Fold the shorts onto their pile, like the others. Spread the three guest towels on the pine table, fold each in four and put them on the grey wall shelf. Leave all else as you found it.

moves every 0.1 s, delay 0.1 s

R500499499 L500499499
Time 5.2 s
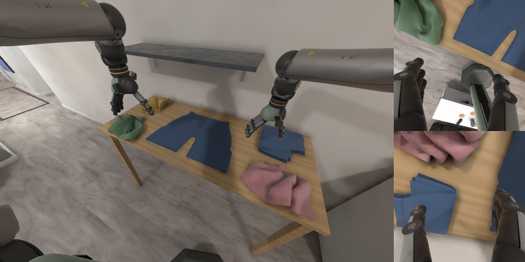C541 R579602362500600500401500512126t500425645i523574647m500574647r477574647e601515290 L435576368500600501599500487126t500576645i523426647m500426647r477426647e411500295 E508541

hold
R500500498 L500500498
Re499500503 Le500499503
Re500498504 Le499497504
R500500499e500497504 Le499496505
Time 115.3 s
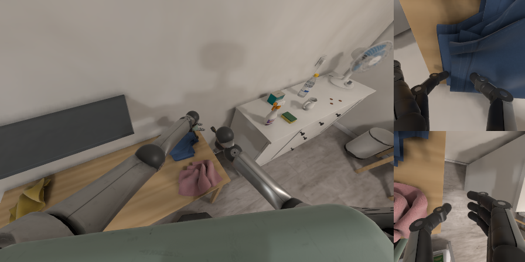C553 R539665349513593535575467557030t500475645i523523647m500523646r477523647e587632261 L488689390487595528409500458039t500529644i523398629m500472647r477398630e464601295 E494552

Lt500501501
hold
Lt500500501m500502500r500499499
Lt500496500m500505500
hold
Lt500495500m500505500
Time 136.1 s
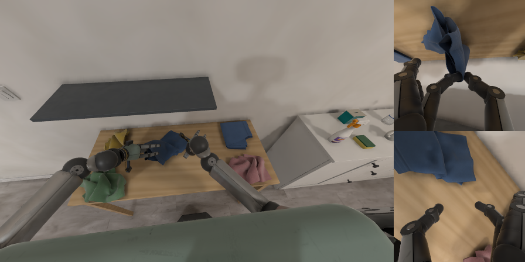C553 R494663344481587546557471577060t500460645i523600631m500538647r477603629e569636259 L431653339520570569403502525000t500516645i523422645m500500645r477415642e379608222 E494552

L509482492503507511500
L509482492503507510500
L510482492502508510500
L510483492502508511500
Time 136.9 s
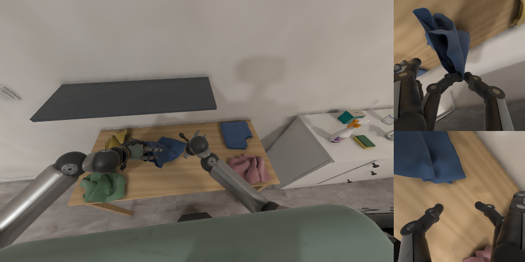C553 R494663344481587546557471577060t500460645i523600631m500538647r477603629e569636259 L438639333513570570416470545000t500516645i523422645m500500645r477415642e375603228 E494552

L508486495502506508500
L506489496502504506500
L504493496501503504500
L503496498
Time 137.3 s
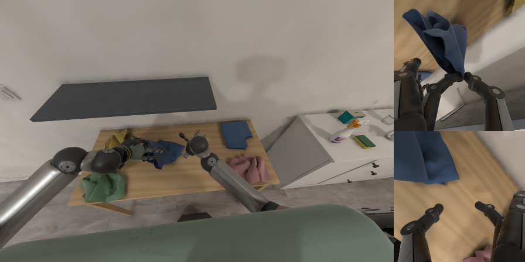C553 R494663344481587546557471577060t500460645i523600631m500538647r477603629e569636259 L441633332511569571424460551000t500516645i523422645m500500645r477414642e374602233 E494552

L502498498500500501500
hold
hold
hold
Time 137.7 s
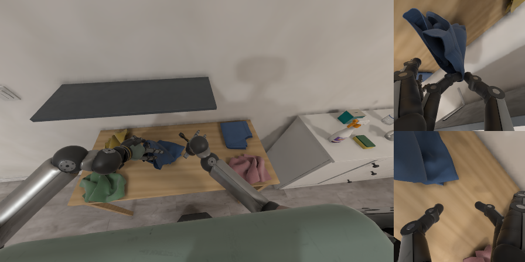C553 R494663344481587547557471577060t500460645i523600631m500538647r477603629e569636259 L441633332511569571425459551000t500516645i523422645m500500645r477414642e375602235 E494552

R501499495501501502500
R502499490501502503500
R503500484502503505500
R503499480502503507500
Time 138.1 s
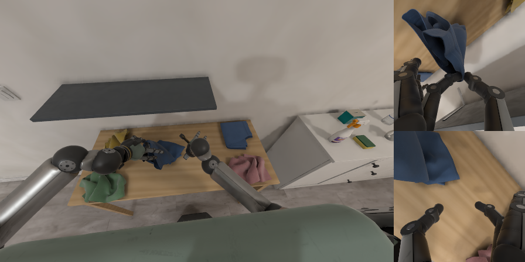C553 R494663342479585548560472575060t500460645i523600631m500538647r477603629e571636257 L441633332511569571425459551000t500516645i523422645m500500645r477414642e375602235 E494552

R502500477503504509500
R501500475503505510500
R501500474503505510500
R500500474504505510500
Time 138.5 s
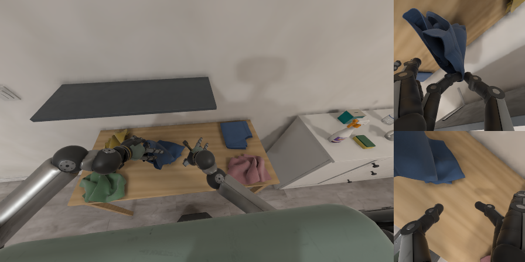C553 R494663332471580553568478570060t500460645i523600631m500538647r477603629e579636249 L441633332511569571425459551000t500516645i523422645m500500645r477414642e375602235 E494552

R499501475504505511500
R499500477504505511500e516496484
R498500476504505510500e514496485
R496501477505504510500
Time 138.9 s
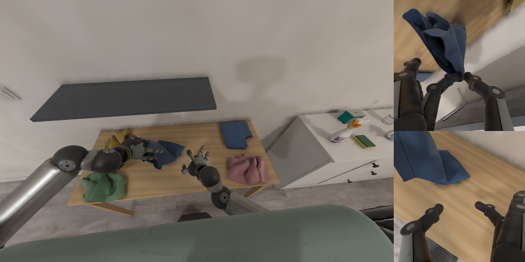C553 R493663322463571560576486563060t500460645i523600631m500538647r477603629e589634243 L441633332511569571425459551000t500516645i523422645m500500645r477414642e374602235 E494552

R492502478505502510500
R489503478506502510500
R486503479507502509500
R483504479506501509500
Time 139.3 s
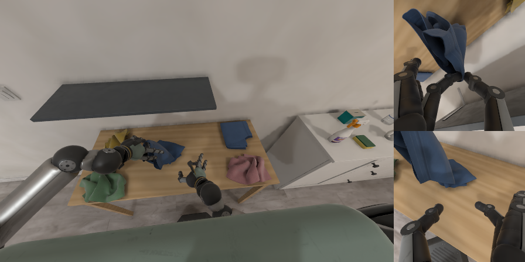C553 R489664312456560566580493559060t500460645i523600631m500538647r477603629e592633234 L441633332511569571425459551000t500516645i523422645m500500645r477414642e374602235 E494552

R483504481505501509500
R485503484505502508500
R488502488504501506500
R492502492503501504500
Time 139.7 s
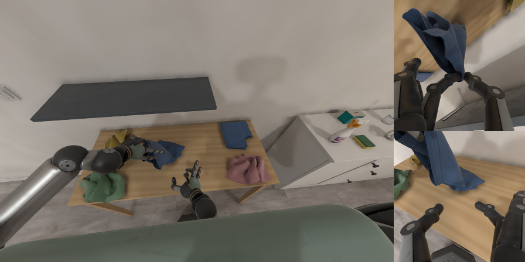C552 R482665305451550572582499557060t500460645i523600631m500538647r477603629e589633227 L441633332511569571425459551000t500516645i523422645m500500645r477414642e375602235 E494552

R496501495
hold
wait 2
L502499499
R503499500 L503499500 B500502500
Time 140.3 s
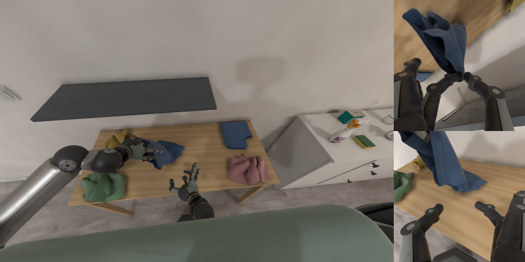C553 R480666304450547573583500556060t500460645i523600631m500538647r477603629e588633225 L441633332511569571425459551000t500516645i523422645m500500645r477414642e375602235 E494552

R505499500e506499506 L505499500 B499504500
R506500501e508498506 L506499500 B499506500
R507500501e508498503 L507499500 B499507500
R509499501e509498501 L509499501 B499509500
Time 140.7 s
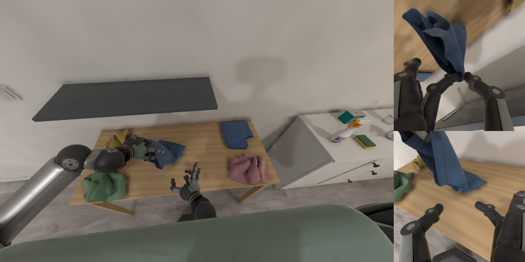C552 R482666304450547573583500556060t500460645i523600631m500538647r477603629e590633226 L443633332510569571425459551000t500516645i523422645m500500645r477414642e376603237 E494552

R511499502 L510499502 B498511499
R512500502 L511499502 B498512499
R513499502 L512499502 B498513500
R514499502 L514499502 B498514500
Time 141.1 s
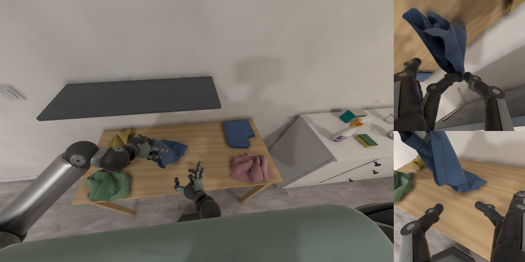C553 R487666305450547573583500556060t500460645i523600631m500538647r477603629e595631227 L448633334511569571425459551000t500516645i523422645m500500645r477414642e380606242 E494552

R514500503 L515499502 B498515499
R515499503 L515499503 B498515499
R516499503500499500500 L515499503 B498515500
R515499503 L515499502 B497516500
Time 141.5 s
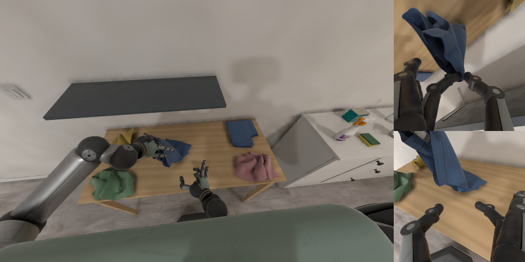C553 R493666307450547573582500557060t500460645i523600631m500538647r477603629e601629228 L454633335511569571425459551000t500516645i523422645m500500645r477414642e385610249 E494552

R516499504 L515498503 B497516499
R515499503 L514499503 B498515499
R513499502 L514499502 B498514500
R513500503 L513499503e510498519 B498514500
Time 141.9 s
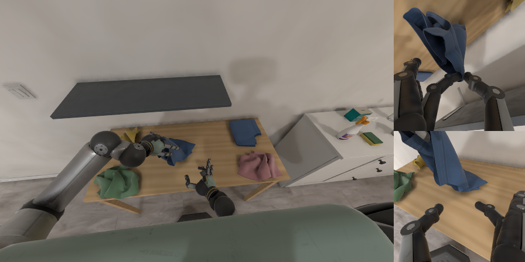C552 R499666309449547572582500557060t500460645i523600631m500538647r477603629e608625230 L460633337511569571425459551000t500516645i523422645m500500645r477414642e391612257 E494552

R513500503 L513499502e501488522 B498513499
R511499502 L510500501e496482523 B498511499
R510499502 L509499501500499500500e496482523 B498510500
R509499501 L508499501e498483519 B499509500
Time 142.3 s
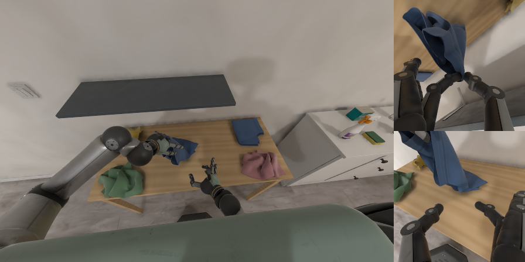C553 R504666310450547572582500557060t500460645i523600631m500538647r477603629e612622231 L465633338510569571425459551000t500516645i523422645m500500645r477414642e393608266 E494552

R507499501 L507499500e499487514 B499507500
R505500500 L505499500e499491511 B499505500
Le499494507 B500503500
R502499499 L502499499
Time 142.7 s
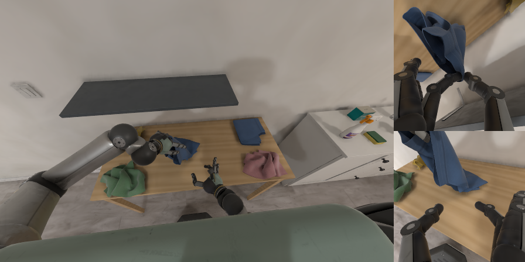C553 R507666311450547572582500557060t500460645i523600631m500538647r477603629e615620232 L468633339510569571424459551000t500516645i523422645m500500645r477413642e392603272 E494552

hold
hold
hold
hold
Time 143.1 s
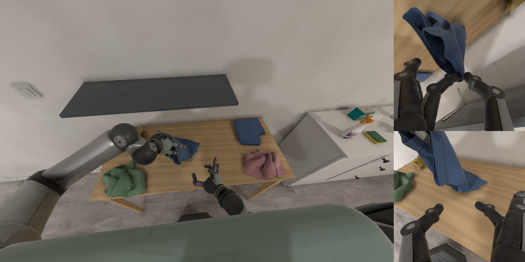C553 R507666311449547572582500557060t500460645i523600631m500538647r477603629e614620232 L468633339510569571424459551000t500516645i523422645m500500645r477413642e391602273 E494552

hold
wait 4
R496499498501501499500t500499500m500502500
R491499498502502498500t500495500m500505500
R485500498504502497500t500493500m500507500
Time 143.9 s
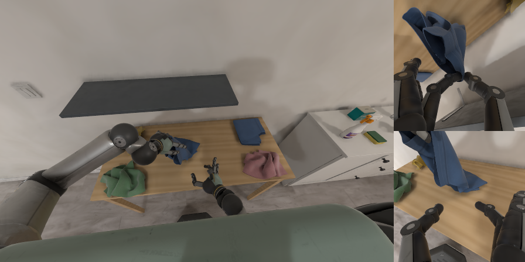C553 R506666311451547573583499556061t500459645i523600631m500539647r477603629e613621231 L468633339510569571424459551000t500516645i523422645m500500645r477413642e391602273 E494552

R480500497505503496500m500506500
R477501497506504494500
R475501498506505494500
R475501499506505494500
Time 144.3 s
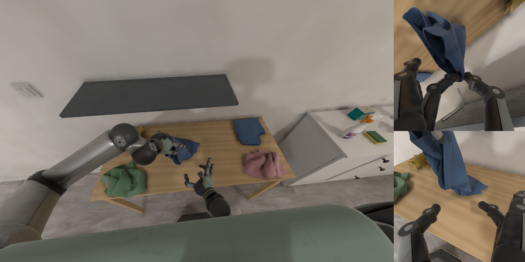C553 R497666310458544579585488552073t500453645i523600631m500545647r477603629e601628226 L468633339510569571424459551000t500516645i523422645m500500645r477413642e391602273 E494552

R477501500507505494500
R479501501507505494500
R481502502507505494500e462509498
R484502502507505494500e466507500
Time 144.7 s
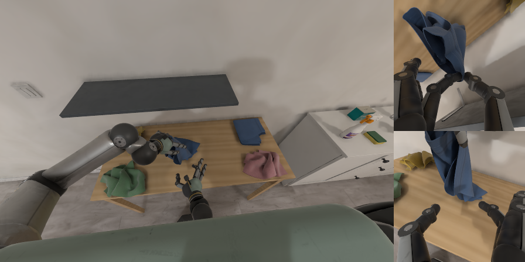C553 R487667311468539586587476543074t500453645i523600631m500545647r477603629e582634222 L468633339510569571424459551000t500516645i523422645m500500645r477413642e392602273 E494552

R487501502507505494500e468504500
R490501504506505494500
R493502505506505494500
R496502505504503496500
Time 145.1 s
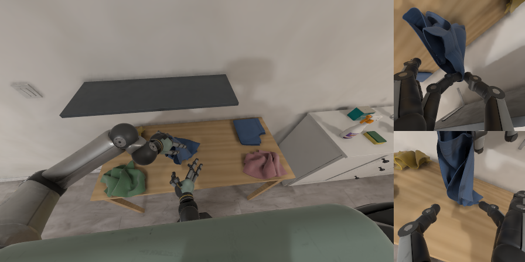C553 R482668313478532592587464534074t500453645i523600631m500545647r477603629e569636221 L468633339510569571424459551000t500516645i523422645m500500645r477413642e392602273 E494552

R498502506
R498503508
R499503510
R499503511
